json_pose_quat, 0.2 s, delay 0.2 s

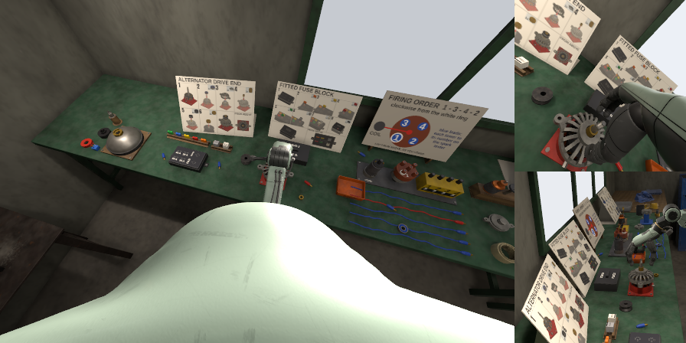R 584 -100 148, 2 0 -100, 96 -29 2, 71, tips 19 11 148, 31 101 150, 8 101 150, -13 48 80. Camera 97 -1 918, 50 -1 -87, -2 -100 0
{"arm": {"position": [0.584, -0.100, 0.148], "rotation": [0.008, 0.804, 0.594, 0.007], "gripper": 0.071, "thumb": [0.019, 0.011, 0.148], "index": [0.031, 0.101, 0.150], "middle": [0.008, 0.101, 0.150], "ring": [-0.013, 0.048, 0.080]}}

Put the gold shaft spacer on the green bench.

{"arm": {"position": [0.584, -0.100, 0.145], "rotation": [0.009, 0.805, 0.594, 0.007], "gripper": 0.063, "thumb": [0.019, 0.017, 0.148], "index": [0.031, 0.096, 0.150], "middle": [0.008, 0.096, 0.149]}}
